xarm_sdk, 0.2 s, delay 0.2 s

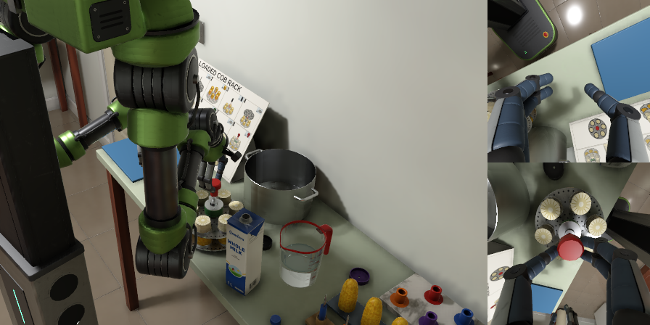R 385 -37 1045, 0 0 -100, -97 -26 0, 30, tips 0 -23 145, 12 26 146, -12 24 146. L 363 241 1004, 0 0 -100, 64 77 0, 48, tips 0 33 145, 12 -32 146, -12 -32 147. Base. Camera -398 -859 1902, 61 55 -57, 69 -72 3
right.set_servo_cartesian([384.7, -37.5, 1045.0, 179.8, 0.1, -74.9])
right.set_gripper_position(205)
right.move_thumb(0.0, -22.5, 144.7)
right.move_index(11.5, 26.1, 146.3)
right.move_middle(-11.5, 23.7, 146.3)
left.set_servo_cartesian([362.8, 240.9, 1004.3, 180.0, 0.1, 140.0])
left.set_gripper_position(321)
left.move_thumb(0.0, 32.9, 145.4)
left.move_index(11.5, -31.6, 146.3)
left.move_middle(-11.5, -32.2, 146.8)
base.move(0.0, 0.0, 0.0)

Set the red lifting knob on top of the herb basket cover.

right.set_servo_cartesian([385.0, -36.6, 1027.8, 179.0, 0.3, -74.9])
right.set_gripper_position(107)
right.move_thumb(0.0, -0.8, 135.8)
right.move_index(11.5, 5.3, 139.4)
right.move_middle(-11.5, 5.0, 139.9)
left.set_servo_cartesian([363.0, 241.0, 1004.2, 179.9, 0.0, 139.9])
left.set_gripper_position(322)
left.move_thumb(0.0, 33.1, 145.4)
left.move_index(11.5, -31.1, 146.3)
left.move_middle(-11.5, -32.0, 146.9)
base.move(0.0, 0.1, 0.0)
